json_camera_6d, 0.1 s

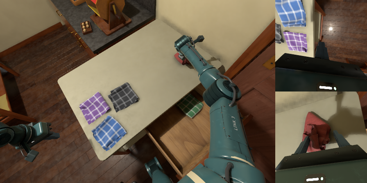R 311 -207 780, 49 7 87, 60 70 -39, 80. L -353 193 555, 23 34 91, -85 53 2, 0. Base. Camera 1505, -9 -43 -90
{"right": {"position": [0.311, -0.207, 0.780], "rotation": [0.637, -0.712, -0.297, 0.599, 0.699, -0.391], "gripper": 0.080}, "left": {"position": [-0.353, 0.193, 0.555], "rotation": [0.473, 0.781, -0.409, -0.850, 0.526, 0.021], "gripper": 0.000}, "base": [0.000, 0.000, 0.000]}

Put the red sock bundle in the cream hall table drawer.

{"right": {"position": [0.313, -0.204, 0.784], "rotation": [0.637, -0.712, -0.296, 0.598, 0.698, -0.394], "gripper": 0.080}, "left": {"position": [-0.353, 0.193, 0.555], "rotation": [0.473, 0.780, -0.409, -0.850, 0.526, 0.020], "gripper": 0.000}, "base": [0.000, 0.000, 0.000]}
